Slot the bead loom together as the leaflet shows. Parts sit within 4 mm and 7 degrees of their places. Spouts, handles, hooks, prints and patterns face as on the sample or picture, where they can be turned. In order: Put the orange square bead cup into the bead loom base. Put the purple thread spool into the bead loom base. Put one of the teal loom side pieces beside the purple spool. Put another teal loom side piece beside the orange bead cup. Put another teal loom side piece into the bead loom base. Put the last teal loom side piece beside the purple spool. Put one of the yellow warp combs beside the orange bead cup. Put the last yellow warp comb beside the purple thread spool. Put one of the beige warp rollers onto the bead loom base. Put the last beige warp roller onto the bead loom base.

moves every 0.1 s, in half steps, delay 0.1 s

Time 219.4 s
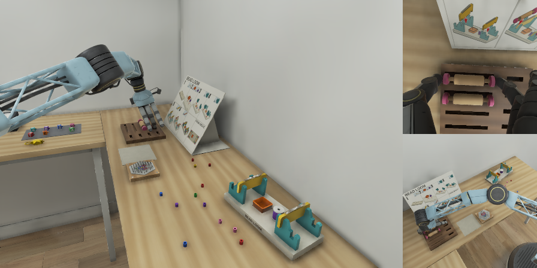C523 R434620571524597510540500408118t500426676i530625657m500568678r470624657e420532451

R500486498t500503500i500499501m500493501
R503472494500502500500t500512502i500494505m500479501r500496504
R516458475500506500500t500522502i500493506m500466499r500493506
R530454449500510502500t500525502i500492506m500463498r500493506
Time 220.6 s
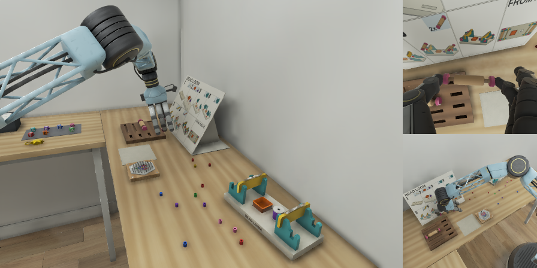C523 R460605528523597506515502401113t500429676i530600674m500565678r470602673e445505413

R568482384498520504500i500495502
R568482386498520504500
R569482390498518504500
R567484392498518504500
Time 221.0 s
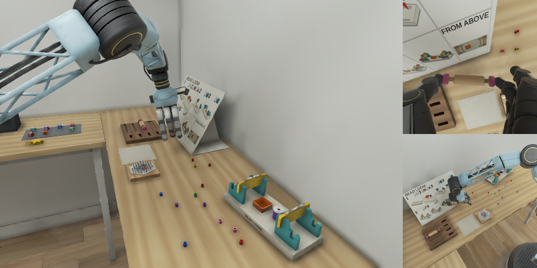C523 R472602507521598503502503400113t500429676i530596676m500566678r470598675e450499398

R565484396498518504500
R562486400498518502500e513482423
R558488407498518502500
R556490411498516502500
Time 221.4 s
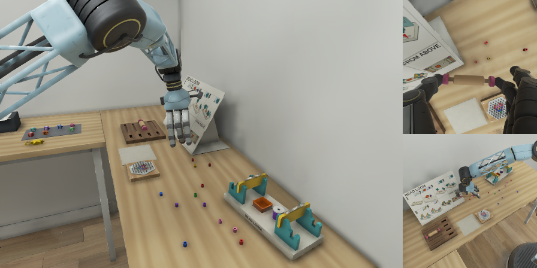C523 R486598484519598500488502401113t500429676i530596676m500565678r470598676e454493377

R560488410498516502500
R564488404498518502500
R567488398498522502500
R571488393498526502500
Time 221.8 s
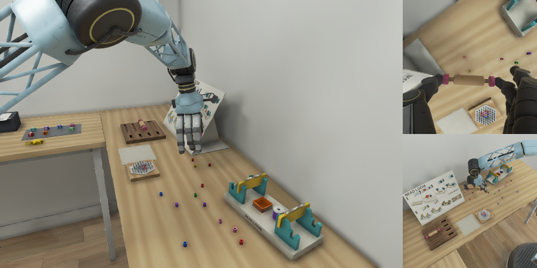C523 R499596465518598497476502403113t500429676i530596676m500565678r470597676e455489363

R573490391498526500500
R575490389498526500500
R575492389498526500500
R577492391498528500500
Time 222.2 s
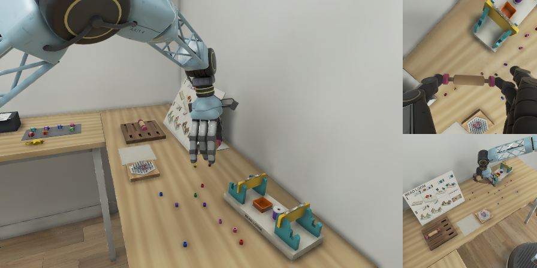C523 R514594443516598494458501409113t500429676i530596676m500565678r470597676e454487350

R577494393498526500500
R577492393498526500500
R577494391498526500500e506512453
R577494393498528500500
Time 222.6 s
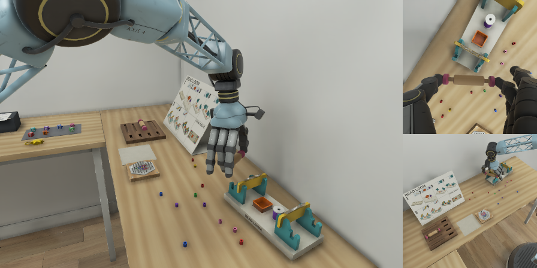C523 R528593423514598490444500417113t500429676i530596676m500565678r470597676e454487342

R577496395498526498500
R577496395496526498500
R579496393496524498500
R579500393498524498500
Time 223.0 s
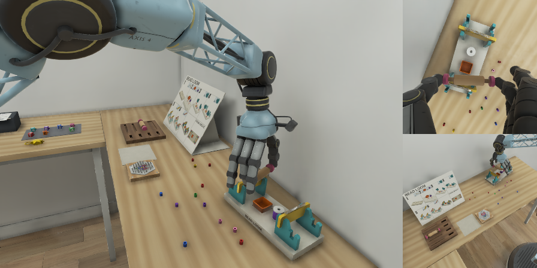C523 R543592402512598486429499429113t500429676i530596676m500565678r470597676e455491334

R577510393498524498500
R575520397498526496500
R567540414496522496500
R553554435498516496500
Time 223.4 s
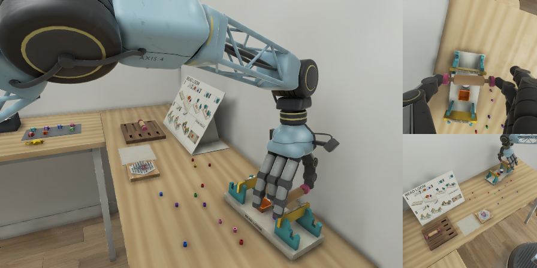C523 R559595380510598483418499443113t500429676i530596676m500565678r470597676e459497329

R531556463498508498500
R515546485498504498500
R504524500
hold
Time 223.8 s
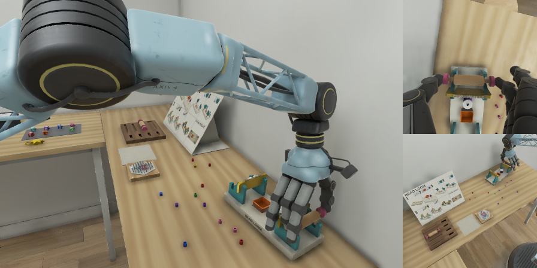C523 R565605373510598482415499448113t500429676i530596676m500565678r470597676e463505328

hold
hold
hold
R498510500
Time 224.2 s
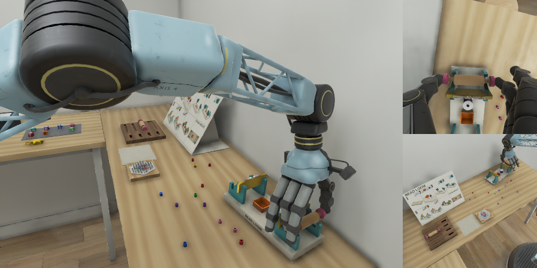C523 R565605373510598481415499447113t500429676i530596676m500565678r470597676e463505328

R496518498
R496520498
R498514498
R500514500502500500500
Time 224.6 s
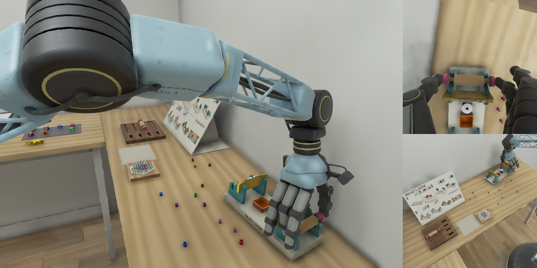C523 R564608373510598481415499447113t500429676i530596676m500565678r470597676e463506328

R500520502
R500522500
R498520502
R498512500
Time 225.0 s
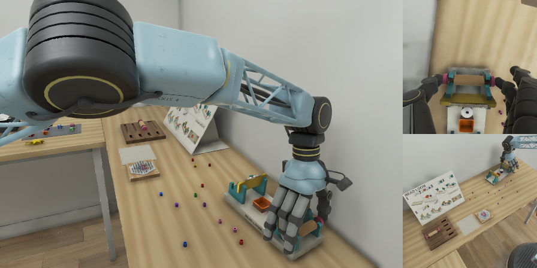C523 R564612373510598482415499447113t500429676i530596676m500565678r470597676e464508328

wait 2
R500502500t500520501i500499500m500471499r500499500
Rt500507501m500490501
R498502500t500499500i500501500m500500501r500501500
R498500500i500501500m500500501r500501500
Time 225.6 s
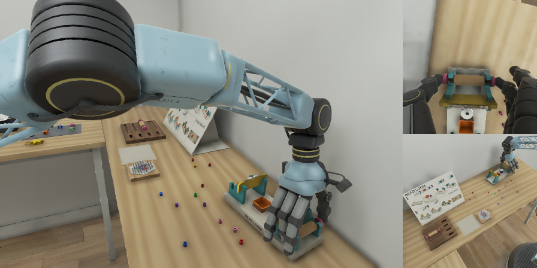C523 R564613373510598482415499447115t500428676i530595676m500566678r470596676e464508328

Rt500499500m500500501
Rm500500499
Rt500498501m500502500
R500496500t500493501i500509495m500508500r500509495
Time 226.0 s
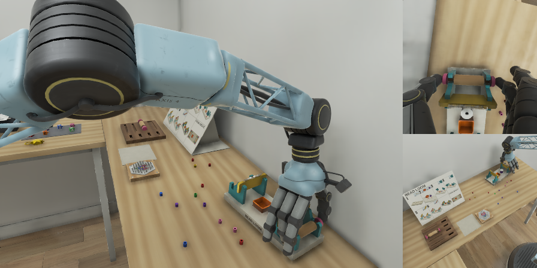C523 R564613373510598482415499447119t500426676i530596676m500568678r470598676e464508328

R498480502t500491501i500517491m500510500r500515491
R497460506t500494500i500517490m500506500r500520487
R482436526500496500500t500498500i500516489r500517488
R466426551500490500500t500501500i500513490r500511491
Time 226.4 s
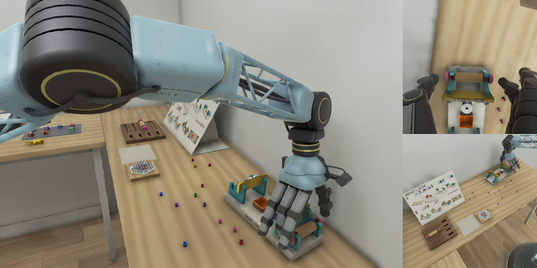C523 R563606375511598482415499447136t500418676i530614665m500577678r470618663e462504328

R445436579502480502500t500502500r500506495
R430458596503472506500t500503500i500505496r500504496
R423480605503470506500i500502498r500505496
R419494609501472506500i500501499
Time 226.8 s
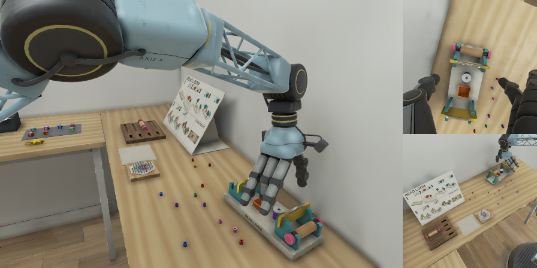C523 R552597390511598485424499435133t500420676i530624658m500577678r470622660e459497330

R417500610500472504500
R417506612503470506500i500503497r500501499
R417506612503470506500
R419506609502470504500e503498532
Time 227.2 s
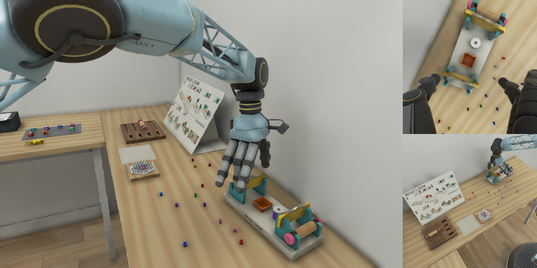C523 R534597415511599488441497419132t500421676i530622659m500577678r470625657e457492339

R417506610502470504500
R417506608502470504500
R419506609502470504500
R417506612502470504500
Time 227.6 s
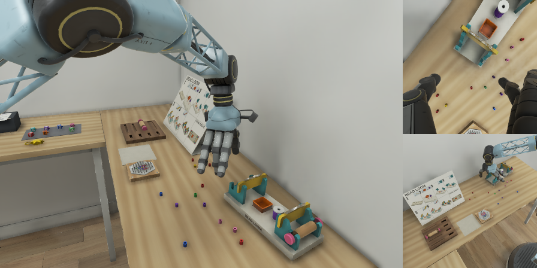C523 R517598438512599491460497409132t500421676i530622659m500577678r470625657e457491348

R417506610504470502500
R419508609504470502500
R419506609502470502500
R421506607502470502500
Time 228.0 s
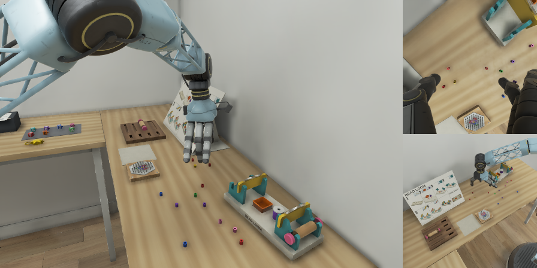C523 R502599457512599495477498403132t500421676i530622659m500577678r470625657e457492356

R426506601502476502500
R432506592502482502500
R432506594502484500500
R428506599502484500500
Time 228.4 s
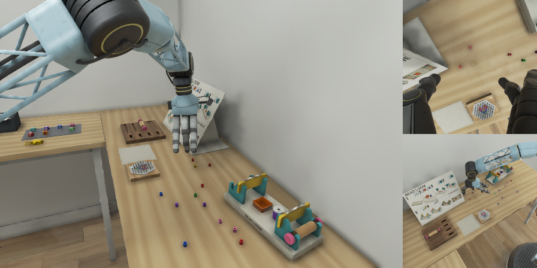C523 R486601480512599498495498400132t500421676i530622659m500577678r470625657e457495374

R423506603502484500500
R421506607502484500500
R419506609502482500500
R419506611502482500500
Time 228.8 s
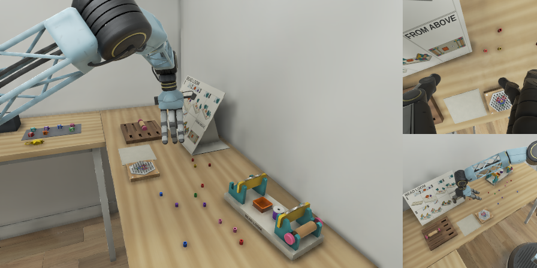C523 R470602502512599500506499400132t500421676i530622659m500577678r470625657e453499392

R421508611502484500500e478538592
R419506611502484500500
R419506609502482500500
R419504611502482498500
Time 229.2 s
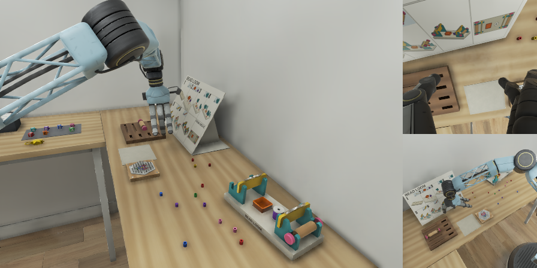C523 R453603524512599501518499402132t500421676i530622659m500577678r470625657e447507411

R419506609502482498500
R419506611504484498500
R419508609504484500500
R421508609504484500500
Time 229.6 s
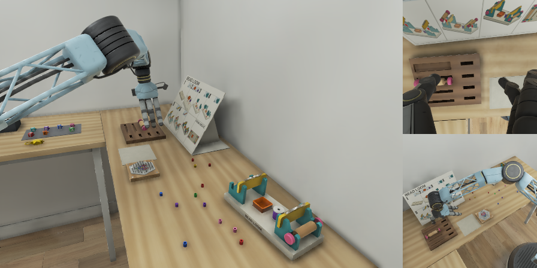C523 R437605547512599503530500405132t500421676i530622659m500577678r470625657e436515431

R425516603502484498500
R434524592502486498500
R455532562504490498500
R481534532
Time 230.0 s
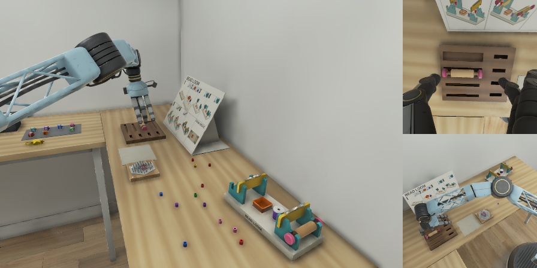C523 R423609565512599505539499408132t500421676i530622659m500577678r470625657e422525447

R497522506502498500500
hold
hold
R502498500
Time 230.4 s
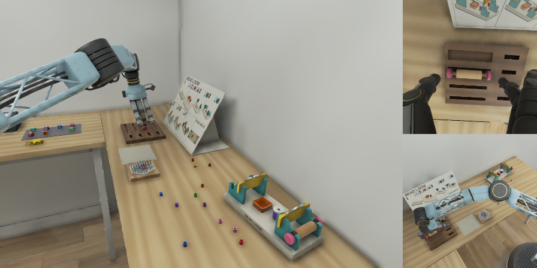C523 R423612566512599505540500408132t500421676i530622659m500577678r470625657e422527448

hold
hold
R502512500
R504526502502502498500
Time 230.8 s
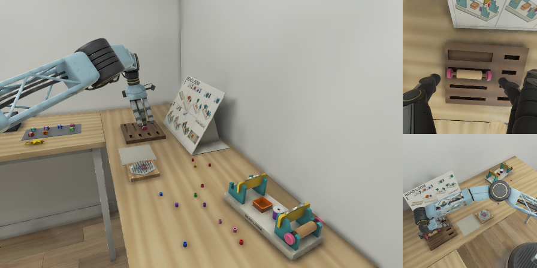C523 R423612566512599505540500408132t500421676i530622659m500577678r470625657e422527448

R504536504
R502532502
R500520500
hold
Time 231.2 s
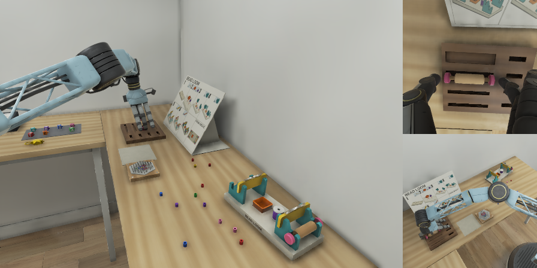C523 R423619567513599506539500408132t500421676i530622659m500577678r470625657e422530449

hold
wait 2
R500500498t500503500i500503498m500497500
R500504498t500504500m500496500
Rm500496500
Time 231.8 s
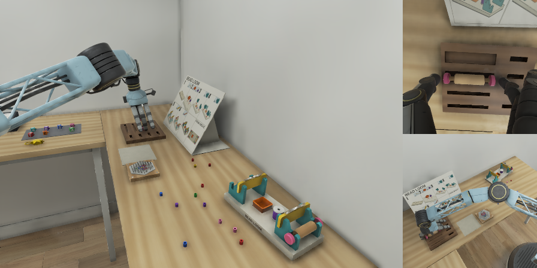C523 R423619567513599506539500408129t500422677i530623658m500575678r470625657e422530449

Rt500503500m500496500
Rt500502499m500496500
Rt500502499m500496500
Rt500502500m500496500
R500496500t500503500m500495500
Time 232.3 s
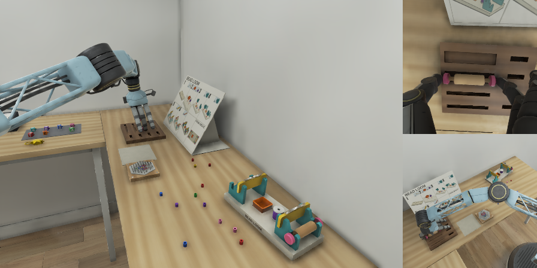C523 R423620567513599506539500408119t500427676i530625657m500569678r470625657e422531449

R502484500500502500500t500504500m500495500
R504472496500506500500m500494501r500499501
R516462473500512502500t500512501i500494505m500480501r500495504
R531460445500520504500t500521501i500493506m500466499r500493506
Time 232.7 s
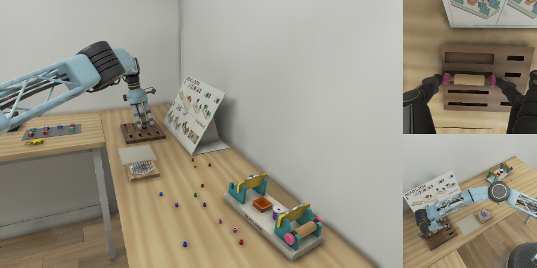C523 R424616566513599506537500407116t500428676i530624657m500567678r470624657e422529449

R553468413502524504500t500525502i500492506m500462498r500493506
R565478394502526504500t500527501i500492506m500461497r500492506
R570488381501526506500i500492506r500492506
R570490381501528506500i500492505r500492506
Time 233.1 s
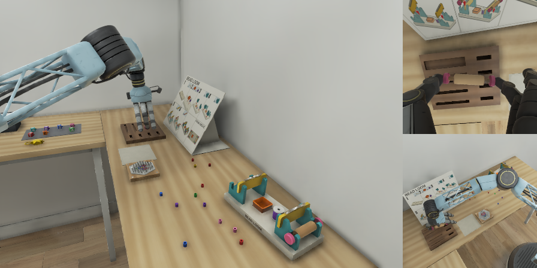C523 R436610545512599506518503402113t500429676i530613666m500566678r470614666e438516429

R570490381501528506500i500492505r500492505
R570488381501528506500i500492505r500492505
R572490381499530506500i500492505
R572492381499530506500i500492504r500494503
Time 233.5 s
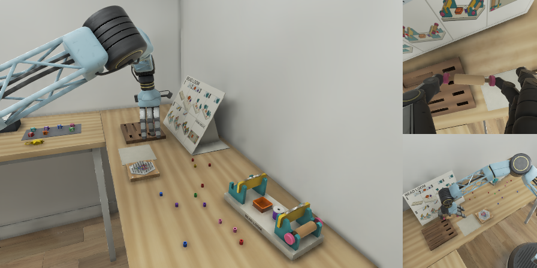C523 R450608522510599505498505400113t500429676i530603672m500566678r470605672e449506408

R572492385498528504500i500492504
R576490387498528504500
R579490389498528504500i500496502r500496502
R581490391500528504500
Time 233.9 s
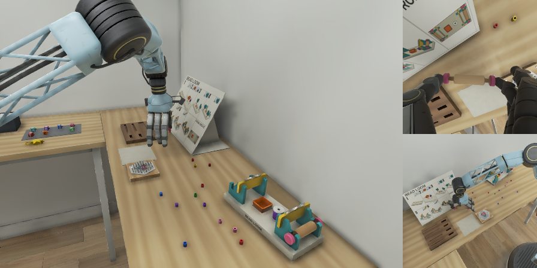C523 R463607502508600504481505402113t500429676i530596676m500566678r470600674e453500393

R579490393500528504500
R580490399498528504500r500497501
R576492407498526504500
R575492411498524504500
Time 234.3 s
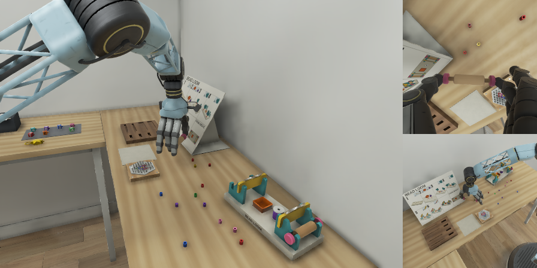C523 R479605481506600503462505408113t500429676i530595676m500566678r470596676e456495374

R578492409498526504500
R586490404498526502500
R592490404500528502500
R594490403500528502500
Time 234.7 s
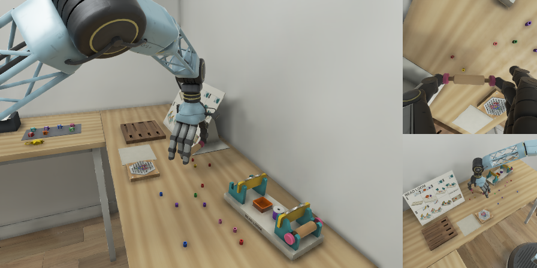C523 R496603462504600502446503416113t500429676i530595676m500566678r470595676e458493360

R596492403498528504500
R596492403498528504500
R596490403498528502500e510516451
R594492405498528502500
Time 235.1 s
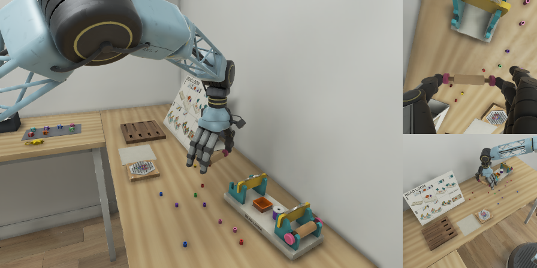C523 R515602442501600501430502429113t500429676i530595676m500566678r470595676e459495348

R591500412498526502500
R579510421498524500500
R553522445498522500500
R528528471498516500500
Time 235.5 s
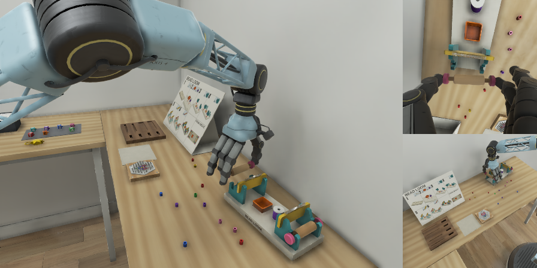C523 R533603424499600500417500444113t500429676i530595676m500566678r470595676e462500340

R509522493500508500500
R500508500
hold
hold
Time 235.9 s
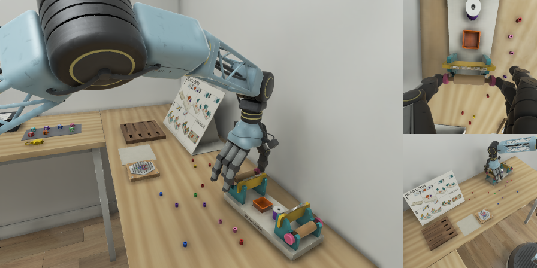C523 R534606423499600500415500447113t500429676i530595676m500566678r470595676e463502339

R500500502
R502504500500500498500
R502510502500502498500
R502516502500502498500
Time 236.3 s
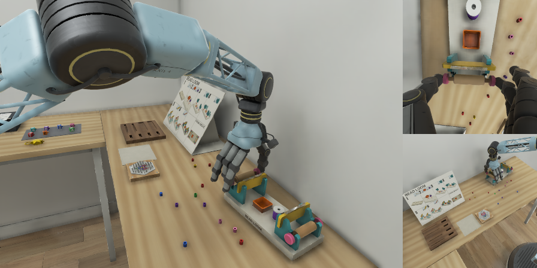C523 R534606423500600500415500447113t500429676i530595676m500566678r470595676e463501340

R502514502
R500514500
R500516500
R500520500
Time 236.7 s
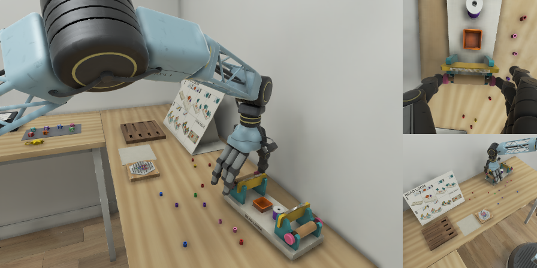C523 R535610423501600500415501448113t500429676i530595676m500566678r470595676e463503340

R500522500
R500516498
hold
R500502500
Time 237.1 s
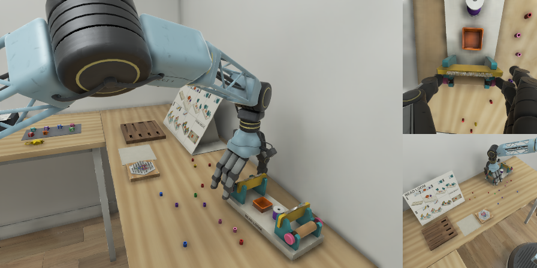C523 R535613423501600500415500448113t500429676i530595676m500566678r470595676e464504340

R500502500
hold
Rt500520501m500470499
Rt500507501m500490501
R500500500t500499500m500500501
Rm500501500
Rt500499500
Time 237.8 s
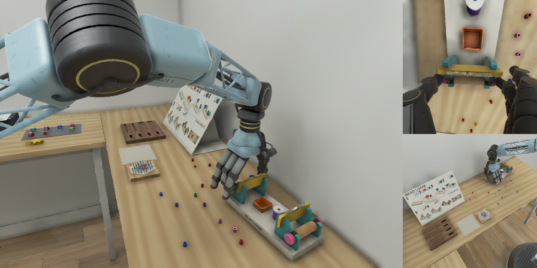C523 R535613423500600500415500448117t500427676i530595676m500568679r470595676e464504340

Rm500500499
Rt500497501m500502500
Rt500493501i500510495m500507501r500510495
R500496500t500492500i500517491m500509500r500519490
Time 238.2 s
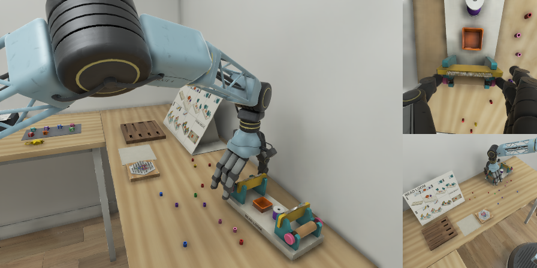C523 R535613423501600500415500448120t500426676i530595676m500569678r470595676e464504340

R500480500t500495500i500517490m500506500r500520488
R500462500t500499500i500516489r500514490
R496444498t500501500i500514490r500510492
R492436497t500502500i500510492r500511491
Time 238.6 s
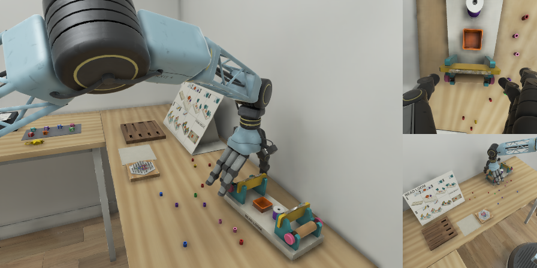C523 R535609423501600500415501448135t500419676i530613666m500577678r470614666e463503340

R479430492i500506495
R467432487
R448436478
R435440474
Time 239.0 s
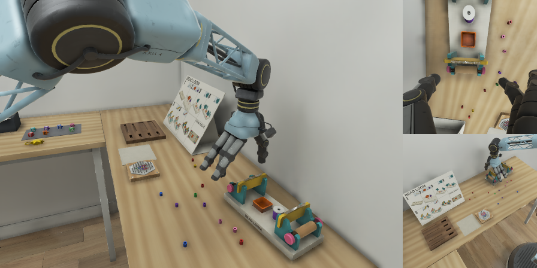C523 R530594421501600500415501448133t500421676i530624657m500577678r470625657e456491335

R427444472
R429448472
R440458477
R454470482
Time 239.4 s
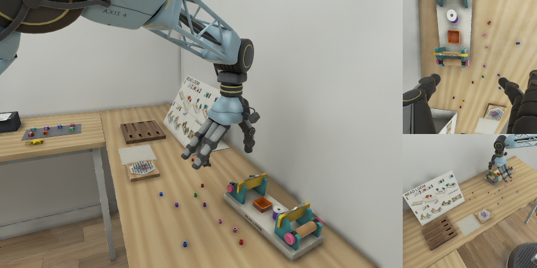C523 R518584416502600500415502448133t500421676i530624657m500577678r470625657e448481330

R477484490
hold
hold
hold
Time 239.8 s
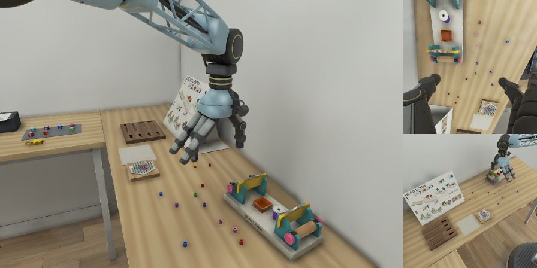C523 R512580414501600500415501448133t500421676i530624657m500577678r470625657e443477327

hold
hold
hold
hold
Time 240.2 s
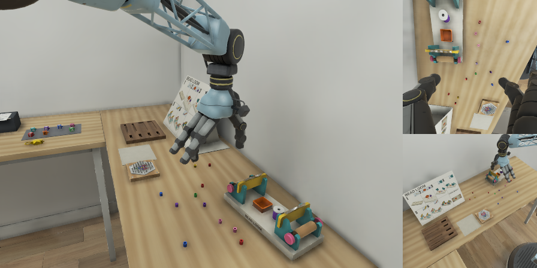C523 R512580414501600500415501448133t500421676i530624657m500577678r470625657e443477327

hold
hold
hold
hold
